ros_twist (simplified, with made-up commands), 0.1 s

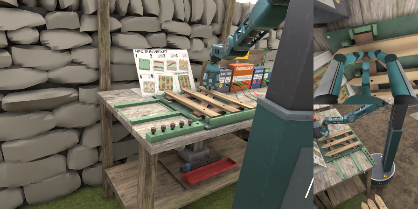R 692 -64 59, 0 0 -100, -96 27 0, 17, tips 0 -16 152, 14 8 152, -16 9 152. Base. Camera -528 431 388, 93 -13 -35, -11 -99 6

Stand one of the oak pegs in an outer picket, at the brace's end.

twist: {linear: {x: 0.000, y: 0.000, z: 0.000}, angular: {x: 0.00, y: 0.00, z: 0.00}}
gripper: {position: 0.020}
thumb: {thumb_x: 0.000, thumb_y: -0.013, thumb_z: 0.001}
index: {index_x: 0.011, index_y: 0.003, index_z: 0.001}
middle: {middle_x: -0.015, middle_y: 0.011, middle_z: 0.004}
cmd_vel: {linear: {x: 0.000, y: 0.000}, angular: {z: 0.00}}
